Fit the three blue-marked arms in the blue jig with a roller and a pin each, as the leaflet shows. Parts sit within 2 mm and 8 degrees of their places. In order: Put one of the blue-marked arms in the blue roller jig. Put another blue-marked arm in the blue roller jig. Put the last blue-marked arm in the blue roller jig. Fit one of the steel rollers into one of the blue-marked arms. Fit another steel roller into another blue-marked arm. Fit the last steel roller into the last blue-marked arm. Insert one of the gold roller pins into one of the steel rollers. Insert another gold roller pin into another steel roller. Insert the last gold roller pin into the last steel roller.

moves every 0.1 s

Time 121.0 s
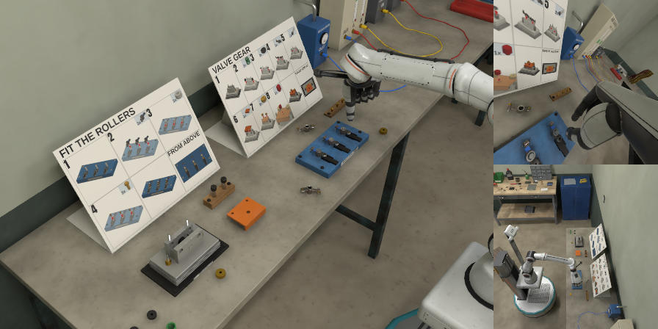C542 R582750594507600500522498597006t522547677i522586678m508562605r486557594l470556584e646671487

R494499516500483496500
R493499517501482496500
R494500516501483496500
R493501515501483495500
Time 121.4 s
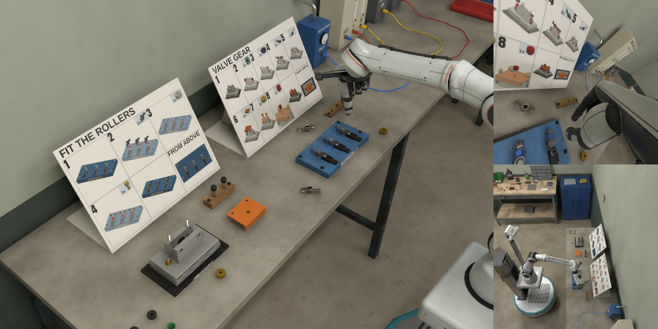C542 R579751602515599502495498600006t522547677i522586678m508562605r486557594l470556584e644673490

R493501515502482495500
R494502515502482496500
R495503515502483496500
R494504515503483496500
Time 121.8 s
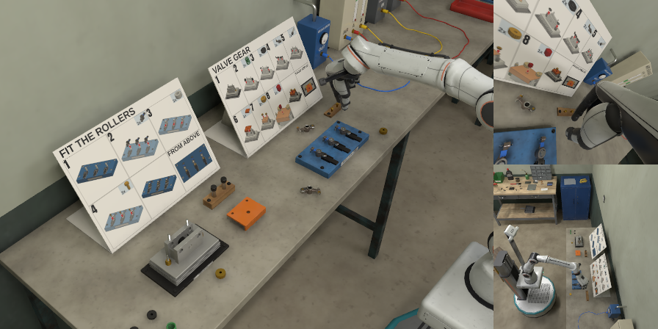C542 R576752609522597510468498595006t522547677i522586678m508562605r486557594l470556584e643674494

R494505515503483497500
R495506515504482497500
R495507514504482497500
R495508512504483497500
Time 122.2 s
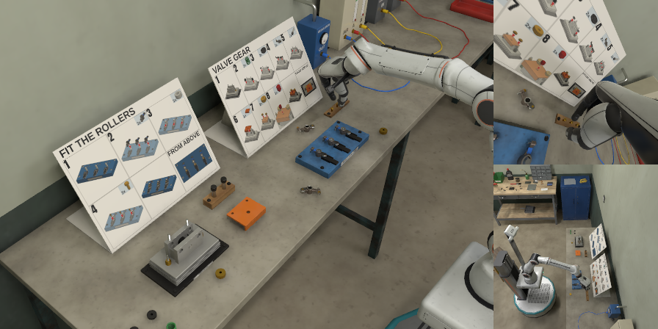C542 R574755616525595520444497583006t522547677i522586678m508562605r486557594l470556584e643675497

R496510512504483497500
R496512511504482497500
R497513508504484498500
R498514506504487499500
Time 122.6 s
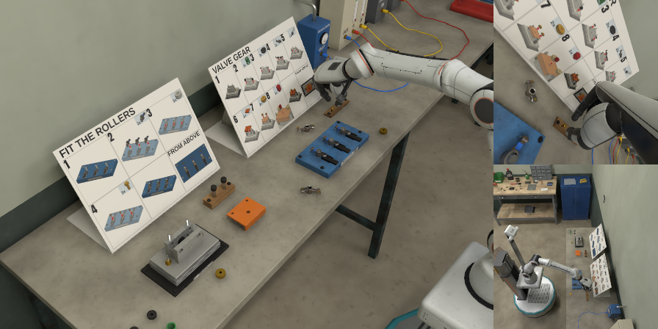C542 R572760622523592532425496566006t522547677i522586678m508562605r486557594l470556584e643677500

R499513503503489499500
R501510501502491499500
R502506499501494500500
R501503499501497501500
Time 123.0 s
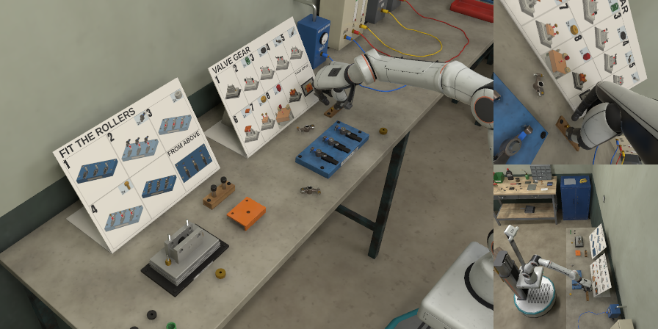C542 R571764623521590538417496556006t522547677i522586678m508562605r486557594l470556584e643677501

hold
hold
hold
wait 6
R502502501t500502499
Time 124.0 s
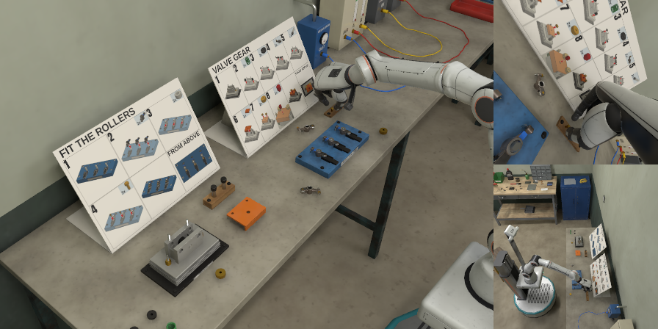C542 R571764623520590538417495556006t522547677i522586678m508562605r486557594l470556584e644677501

R504505502t500505499i500498500m500500498r500500497l501500499
R504508502t500501500i500499500m501500500r500499500l501500501
R503507501t500501500r500499500l501500500
R502506500t500502499i500498499m500500497r500500498l500500498
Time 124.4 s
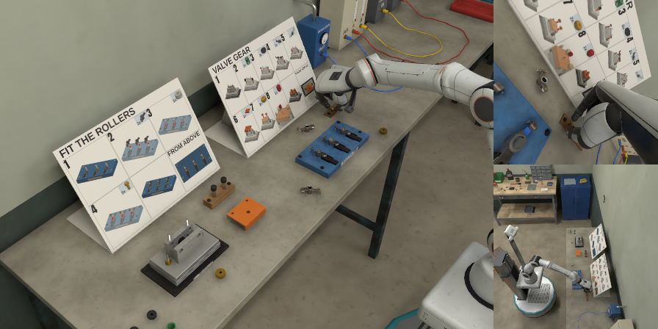C542 R573768624520590538417495556003t522550676i523585678m509562605r486557593l470556584e643677502

R501503499t500501500i500499500m499500500r500501500l500500501
Rt500502500i500498500m500500498r500501498l500500499
Ri500499500m500500497r500501497l500501497
Rt499498501i499501501m500500502r500500501l500500501
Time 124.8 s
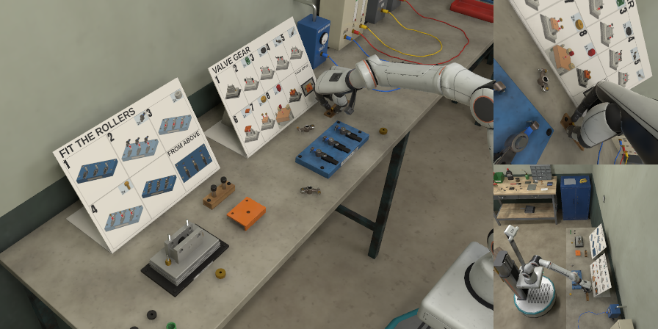C542 R573769624520590538417495556000t522552676i523583677m509562602r486558590l469556581e643677502

Rm500500503
Rl500500502
Rt500499500l501500501
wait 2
Rt500506500i501493500
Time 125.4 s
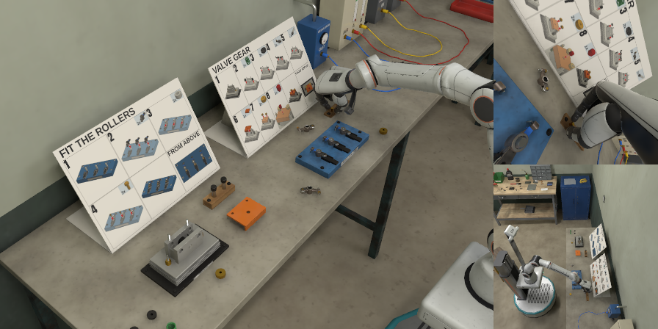C542 R573769624520590538417495556003t521549677i522585679m509562605r486557594l470556585e643677502

hold
Rt500506500i501492500
Rt500502499i500496499
Rt501504498i501493497m500500498r500500498l500500498
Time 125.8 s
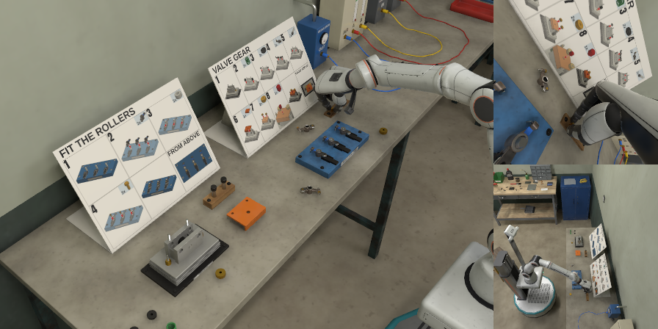C542 R573768624520590538417495556000t521552677i523580679m509562605r486557594l470556585e643677502

Rt501505498m500500495r500500496l500500496
Ri501495498r500500496
Rm500500495r500500496l501501496
hold
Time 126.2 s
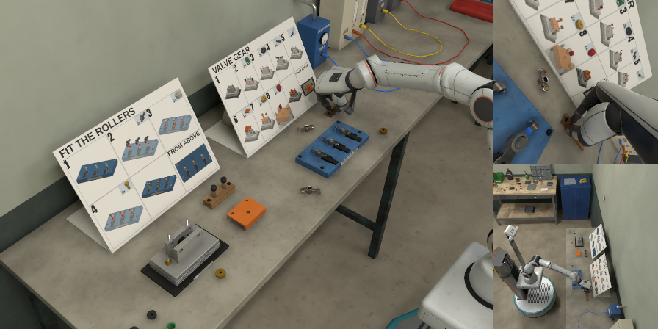C542 R573769624520590538417495556000t521553677i523579679m509562599r486557589l470556580e643677502

R501498500m500500497r499501497l500501498
R501496500
R501494499
R501491498500496500500
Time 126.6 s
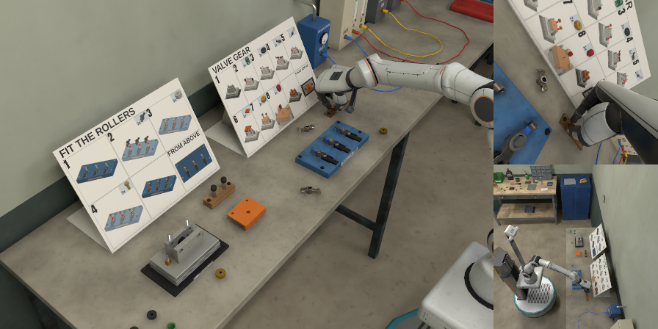C542 R573767624520590538417495555000t521553677i523579679m509562597r486558587l469557579e644677502

R501488497500490500500
R501484493500486500500
R500480486499484501500
R498477477499483501500
